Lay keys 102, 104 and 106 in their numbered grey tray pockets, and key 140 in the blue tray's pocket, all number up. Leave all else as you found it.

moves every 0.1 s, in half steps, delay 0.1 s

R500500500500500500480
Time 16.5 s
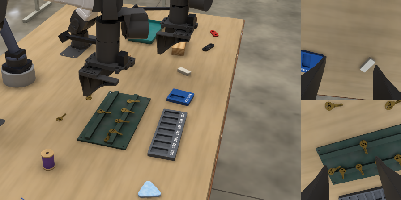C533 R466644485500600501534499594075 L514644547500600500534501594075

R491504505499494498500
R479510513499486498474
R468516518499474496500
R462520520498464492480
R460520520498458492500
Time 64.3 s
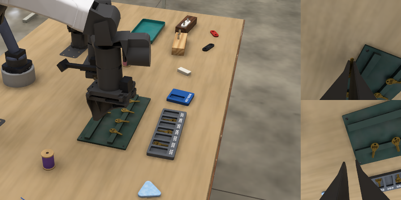C533 R472649458509600497534500594016 L470661517498600492600502492005

L571498500496456499500
L571500502496456499500
L574500503496456499500
L575500501495456497500
L575500499495456497500
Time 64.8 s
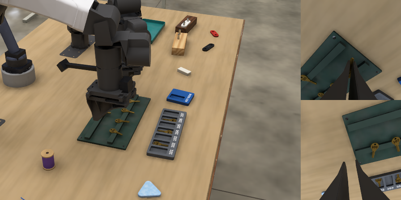C533 R472649458509600497534500594016 L487660517502599488596502528005

L574500497495456497500
L573502499495454497500
L573502499495454497500
L571502500497456497500
L570504498496456495500
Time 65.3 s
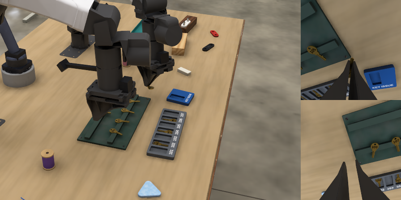C533 R472649458509600497534500594016 L504660517509599486580502561005

L573510499496456495500
L566514499497456497500
L558520500499458496500
L542522500499464496500
L523518501499474496500
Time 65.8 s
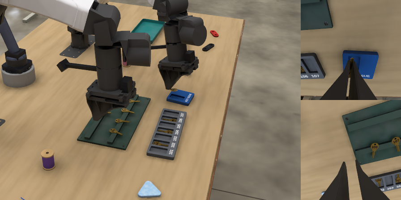C533 R472649458509600497534500594016 L520662516517598488554501584005

L510512499499486498500
hold
hold
hold
L505504496
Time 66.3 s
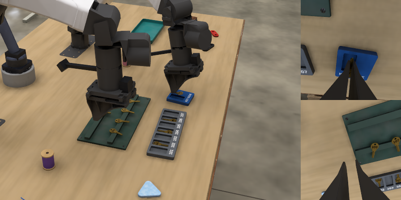C533 R472649458509600497534500594016 L523665516519598490544501590005

L507508494499498498500
L504510493
L503512497
L502512499
L499512498
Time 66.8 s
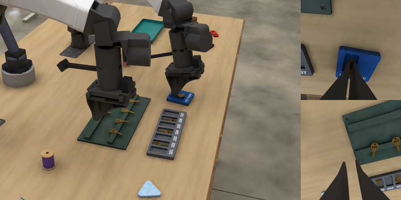C533 R472649458509600497534500594016 L524667515520597490543501590005

L496510501
L495506504
L495504504
L499504502
hold
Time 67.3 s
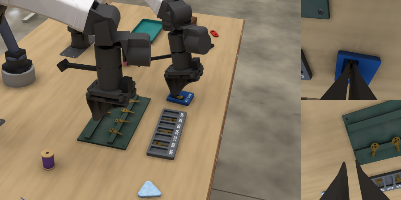C533 R472649458509600497534500594016 L523668516521597489543501590005

hold
L500500500500500500500
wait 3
L500500500500500500510
L500500500500500500504
L498496501
L498488501
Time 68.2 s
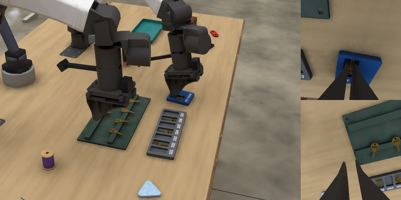C533 R472649458509600497534500594016 L523668516521597489543501590008

L493474504502500499500
L480458510499500496500
L466448518497500490511
L455450524494500487500
L449456525494500485520
